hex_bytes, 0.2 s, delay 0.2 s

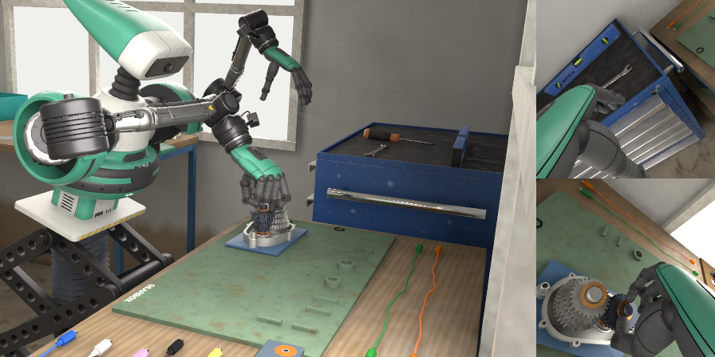R 7 342 1167, -1 100 0, 87 0 -50, 11, tips 18 28 107, 18 65 108, 6 45 65, -10 42 58, -22 41 52. L 49 156 1607, 0 100 0, -92 0 39, 96, tips 15 12 123, 21 -106 124, 4 -106 125, -13 -107 122, -28 -104 102. Base. Camera 422, 1 23 97, 100 -5 0

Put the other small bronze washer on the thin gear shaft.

802800806800800800D4E7F97E78007FA81E8008007F88267F78088128017F3814800800800800800800000800800800800800800800800800800800800800800800800800800
